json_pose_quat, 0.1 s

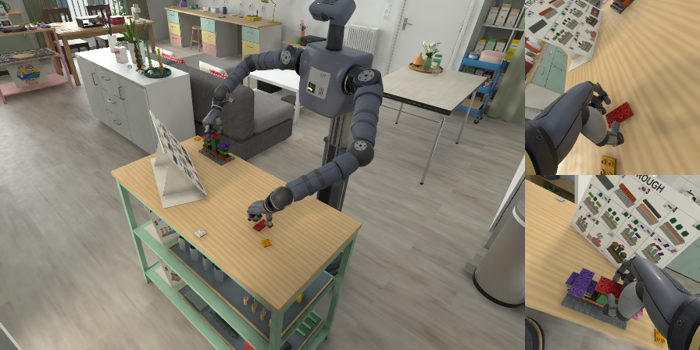R 472 -329 112, -4 26 -96, 99 15 -1, 16, tips 16 25 107, 17 67 108, 7 45 62, -10 43 56, -22 42 51. L 592 237 20, 0 0 -100, -23 97 0, 24, tips 17 -19 107, 16 -74 108, 6 -43 74, -10 -40 66, -21 -39 59. Base. Camera 1150 975 893, -50 -65 -57, -81 59 3
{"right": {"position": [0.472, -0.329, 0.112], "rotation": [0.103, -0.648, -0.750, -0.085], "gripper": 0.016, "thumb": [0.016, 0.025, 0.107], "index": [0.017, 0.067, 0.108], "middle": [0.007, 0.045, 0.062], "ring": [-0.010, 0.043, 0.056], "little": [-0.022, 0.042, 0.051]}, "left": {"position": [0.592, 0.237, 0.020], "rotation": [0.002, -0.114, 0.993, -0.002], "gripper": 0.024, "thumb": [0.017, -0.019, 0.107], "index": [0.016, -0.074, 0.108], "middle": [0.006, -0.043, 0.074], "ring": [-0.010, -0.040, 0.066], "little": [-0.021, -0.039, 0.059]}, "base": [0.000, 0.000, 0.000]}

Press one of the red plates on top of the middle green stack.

{"right": {"position": [0.472, -0.329, 0.111], "gripper": 0.000, "thumb": [0.017, 0.035, 0.102], "index": [0.019, 0.056, 0.103]}, "left": {"gripper": 0.025, "thumb": [0.016, -0.019, 0.107], "middle": [0.006, -0.044, 0.074]}}
